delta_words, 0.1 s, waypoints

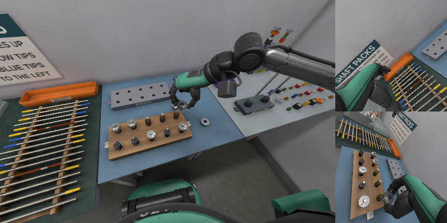R 63 301 255, -1 100 -1, -92 0 40, 29, tips 15 23 124, 24 68 125, 6 67 125, -10 43 56, -22 42 51. L -438 175 167, 0 100 0, 18 0 -98, 96, tips 15 12 123, 21 -106 124, 4 -106 125, -13 -107 122, -28 -104 102. Camera 421, 3 81 59, 100 -4 0

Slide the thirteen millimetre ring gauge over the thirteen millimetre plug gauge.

R left 51 down 5 near 13 ccw 1 close 15t501511497i499494499m500496499r500501500l500500500 L right 0
